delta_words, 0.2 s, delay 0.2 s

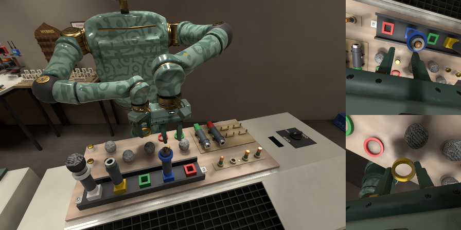R -140 452 520, 0 100 -1, -53 0 -85, 45. L -16 347 364, 1 100 -9, -97 -1 -23, 36. Base. Camera 523, -2 58 82, 100 4 0

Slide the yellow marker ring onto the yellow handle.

R left 23 up 52 near 85 tipaway 0 close 10 L right 50 down 38 away 65 tipaway 17 tipleft 4 open 6 B500500500
